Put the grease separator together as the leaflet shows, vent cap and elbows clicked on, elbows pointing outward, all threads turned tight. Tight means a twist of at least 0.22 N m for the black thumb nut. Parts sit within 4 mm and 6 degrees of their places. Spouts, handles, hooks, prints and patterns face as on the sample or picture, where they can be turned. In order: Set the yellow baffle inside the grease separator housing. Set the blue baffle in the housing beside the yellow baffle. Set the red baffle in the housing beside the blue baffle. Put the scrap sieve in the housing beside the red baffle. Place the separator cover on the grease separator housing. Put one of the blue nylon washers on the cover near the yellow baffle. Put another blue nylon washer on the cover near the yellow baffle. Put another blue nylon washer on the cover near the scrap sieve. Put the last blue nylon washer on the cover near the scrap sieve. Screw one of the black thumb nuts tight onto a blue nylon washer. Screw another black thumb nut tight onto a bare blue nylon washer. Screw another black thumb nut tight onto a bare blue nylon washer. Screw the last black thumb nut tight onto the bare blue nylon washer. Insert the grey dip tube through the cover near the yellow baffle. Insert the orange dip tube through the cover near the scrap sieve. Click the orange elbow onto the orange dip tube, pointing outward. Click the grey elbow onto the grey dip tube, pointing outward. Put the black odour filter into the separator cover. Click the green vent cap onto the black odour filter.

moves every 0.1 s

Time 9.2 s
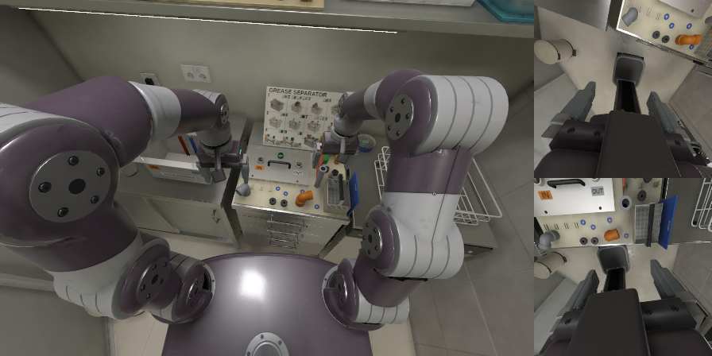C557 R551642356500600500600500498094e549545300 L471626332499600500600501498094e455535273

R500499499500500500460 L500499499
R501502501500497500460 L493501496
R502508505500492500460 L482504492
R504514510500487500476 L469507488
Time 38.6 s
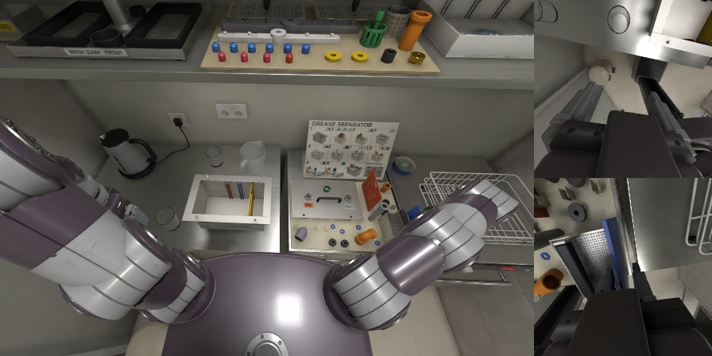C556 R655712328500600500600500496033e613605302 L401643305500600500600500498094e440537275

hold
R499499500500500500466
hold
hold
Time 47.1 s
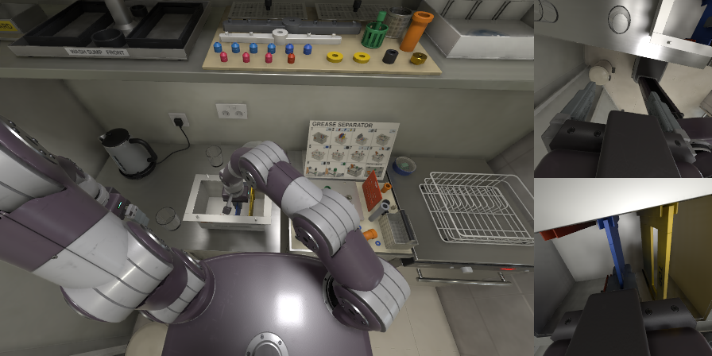C557 R469704350499600501600501496007e499592317 L401643305500600500600500498094e441537275

hold
R502501499500500500521
hold
hold
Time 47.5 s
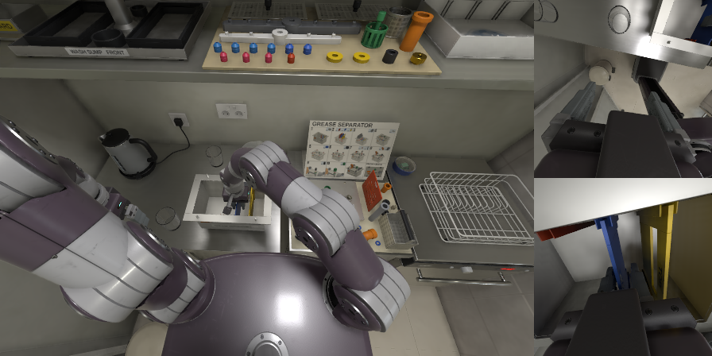C556 R469704350499600500600501496028e499592318 L401643305501600500600499498094e441537275

hold
hold
hold
hold
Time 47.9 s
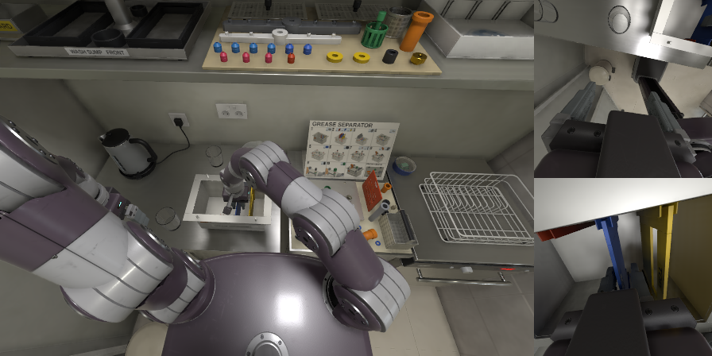C557 R469704350499600500600501496028e499592317 L401643305500600500600500498094e441537275

hold
R500487499500500500505
R500476499
R501468499
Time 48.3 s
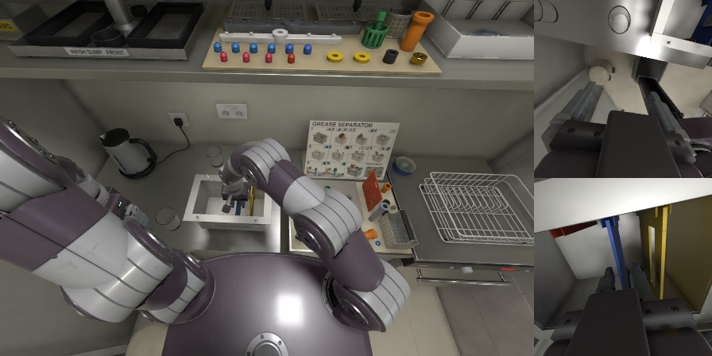C557 R469700349499600500600501496033e499589316 L401643305501600500600499498094e441537274

R503465499
R512462501
R524463503
R539472505
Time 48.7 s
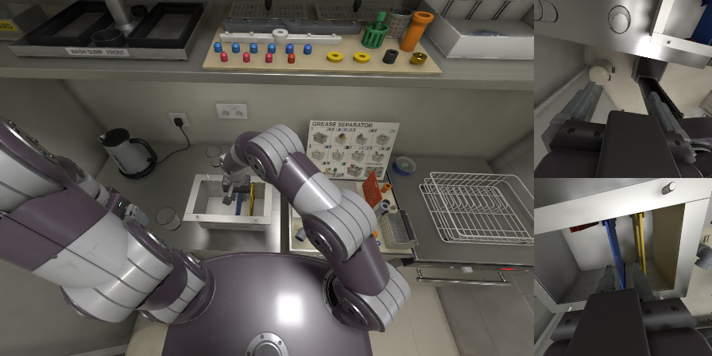C556 R474685350499600501600501496033e505576314 L402643305501600500600499498094e441537275

R551483507
R557492507
R558496508
R558499508
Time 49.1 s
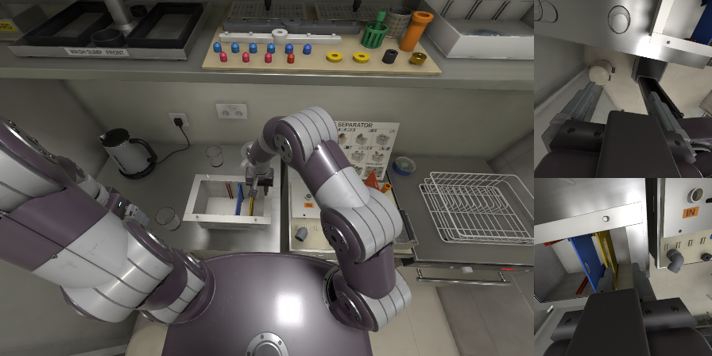C557 R495680354499600500600501496033e518569316 L401643305501600500600499498094e441537275

R557499508
R558499507
R558499507
R558499508
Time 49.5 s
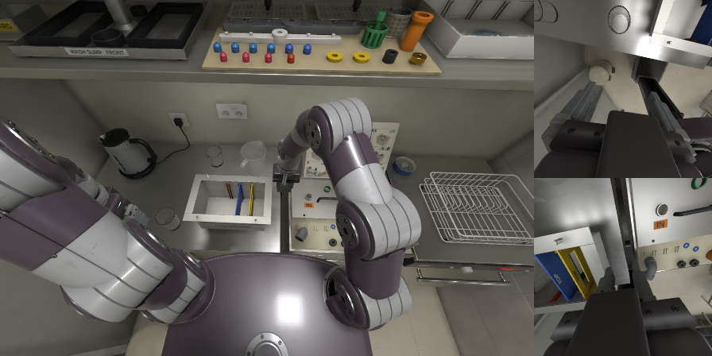C557 R516680357499600500600501496033e531566319 L401643305501600500600499498094e441537275

R559499508
R558499507
R558499507
R558499508
